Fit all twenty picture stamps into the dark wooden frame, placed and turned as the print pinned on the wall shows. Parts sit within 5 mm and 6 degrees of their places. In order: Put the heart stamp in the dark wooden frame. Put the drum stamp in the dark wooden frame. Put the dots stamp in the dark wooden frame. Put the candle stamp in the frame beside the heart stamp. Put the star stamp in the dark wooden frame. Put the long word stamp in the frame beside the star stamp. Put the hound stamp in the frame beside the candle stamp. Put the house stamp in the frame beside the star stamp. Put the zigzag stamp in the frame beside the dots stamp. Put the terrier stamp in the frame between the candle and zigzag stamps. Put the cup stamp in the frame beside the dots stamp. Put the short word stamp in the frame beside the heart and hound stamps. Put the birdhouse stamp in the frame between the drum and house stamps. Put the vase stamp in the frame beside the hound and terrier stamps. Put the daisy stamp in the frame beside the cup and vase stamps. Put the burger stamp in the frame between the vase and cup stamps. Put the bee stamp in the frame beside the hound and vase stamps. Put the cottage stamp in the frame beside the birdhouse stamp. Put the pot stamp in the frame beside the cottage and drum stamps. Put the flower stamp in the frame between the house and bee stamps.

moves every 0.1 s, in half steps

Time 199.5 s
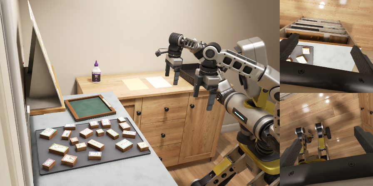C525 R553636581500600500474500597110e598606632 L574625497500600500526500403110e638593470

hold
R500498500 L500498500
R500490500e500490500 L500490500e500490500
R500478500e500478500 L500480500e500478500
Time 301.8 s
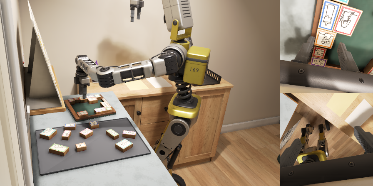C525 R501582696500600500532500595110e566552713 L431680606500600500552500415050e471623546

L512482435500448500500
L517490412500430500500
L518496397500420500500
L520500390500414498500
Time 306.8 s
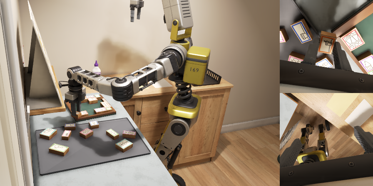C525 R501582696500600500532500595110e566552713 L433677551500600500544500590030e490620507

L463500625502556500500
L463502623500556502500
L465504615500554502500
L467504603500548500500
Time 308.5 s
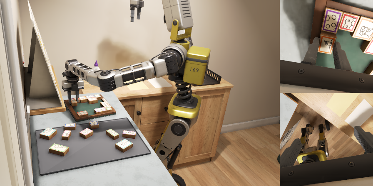C525 R501582696500600500532500595110e566552713 L421683590500600500588499548030e473625539

L498518502
L498512502
hold
hold
hold
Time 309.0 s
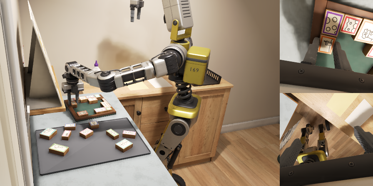C525 R501582696500600500532500595110e566552713 L421686590500600500588499548030e473626540

L500500500500500502510
L500500500500500502509
hold
hold
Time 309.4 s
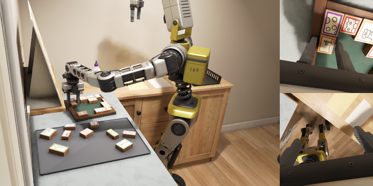C525 R501582696500600500532500595110e566552713 L421686590500600500588500548039e473626540

L500492500
L500480500
L505470495500504500500
L514470485500510500500
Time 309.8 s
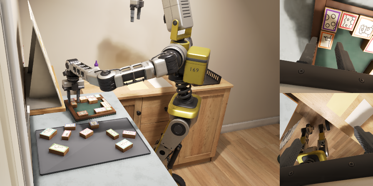C525 R501582696500600500532500595110e566552713 L422681589499600500589500546039e473625539

L531476468500526500504
L555482446500546498500
L571490427500564498500
L584496416500574500500
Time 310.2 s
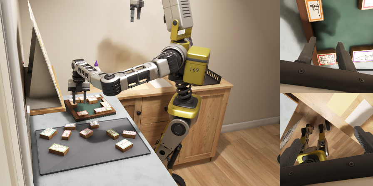C525 R501582696500600500532500595110e566552713 L434678576499600500600501509043e479623523

L591500411500578500500
L593502412498580498500
L594502414498580498500
L598502415498580498500
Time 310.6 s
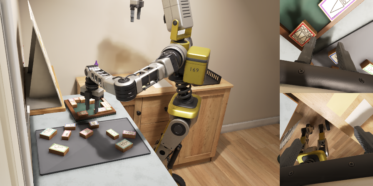C525 R501582696500600500532500595110e566552713 L455678556499600500587501451043e495617501

L600500417500580498500
L601502420500580498500
L604504424500580498500
L606508427500580500500
